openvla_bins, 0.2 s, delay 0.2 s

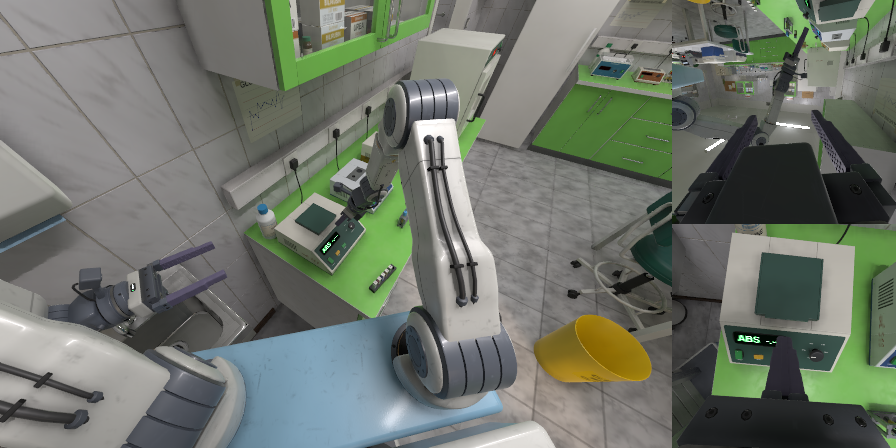R 10 -6 827, -39 39 83, 56 -62 55, 0. L -253 76 462, 81 -39 43, -58 -57 58, 80. Camera 1634, 0 -65 -76

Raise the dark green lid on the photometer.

128 128 128 128 128 128 0 128 128 128 128 128 128 255
